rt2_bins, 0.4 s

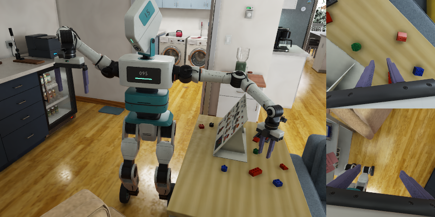R 406 -303 394, 0 0 -100, 0 -100 0, 128. L 306 711 67, -1 0 -100, 75 66 -1, 40. Base. Camera 1455 296 812, -90 -12 -41, -15 99 3

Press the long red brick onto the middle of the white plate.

0 128 128 128 128 128 128 0 188 93 120 128 126 113 176 128 128 128
